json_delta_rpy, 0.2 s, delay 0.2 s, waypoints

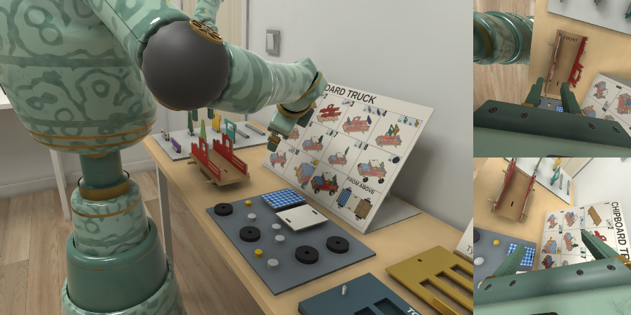R 421 -171 204, 24 75 -62, 62 37 69, 110. L 272 25 188, 0 0 -100, 99 15 0, 34. Base. Camera 79 -873 450, 28 88 -39, 95 -31 0

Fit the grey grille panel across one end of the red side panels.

{"right": {"position": {"x": -65.0, "y": -31.4, "z": -18.8}, "rotation": {"roll": 0.1, "pitch": 31.7, "yaw": -8.4}}, "left": {"position": {"x": 0.0, "y": 0.2, "z": 0.1}, "rotation": {"roll": -0.2, "pitch": -0.1, "yaw": 0.7}}, "base": {"forward": 0.4, "left": 0.0, "turn_left": 0.0}}
